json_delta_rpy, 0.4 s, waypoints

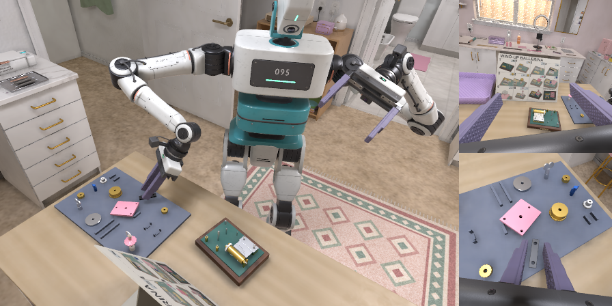R 421 -413 838, 22 -53 -82, -92 -39 0, 29. L 450 132 1192, 72 -63 -30, -56 -78 29, 128. Base. Camera 1086 -131 1562, -78 -2 -62, -7 100 6

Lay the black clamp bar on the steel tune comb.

{"right": {"position": {"x": 0.9, "y": -0.3, "z": -7.6}, "rotation": {"roll": 0.1, "pitch": -0.1, "yaw": 0.0}}, "left": {"position": {"x": 0.1, "y": 0.1, "z": 0.0}}, "base": {"forward": -0.2, "left": 0.0, "turn_left": 0.0}}
